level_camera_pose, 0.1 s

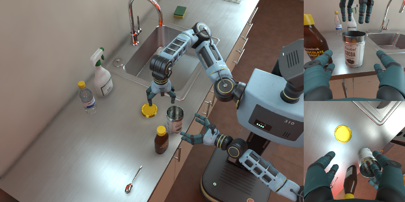R -2 971 707, -1 100 1, 99 1 12, 86, tips 18 -52 132, 19 50 133, -19 50 133, -19 -49 133. L 129 1055 609, -78 19 59, 60 0 80, 101, tips 19 59 131, 19 -58 131, -19 -58 131, -19 58 131. Camera 1138, -4 81 58, 100 4 0
R500743427499600501599501512086t500500500i500500500m500500500r500500500 L532764402422519559560500580101t500500500i500500500m500500500r500500500

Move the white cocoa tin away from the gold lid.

R510743419500600500599500511097t500496498i500507499m500507499r500492499 Lm500499500
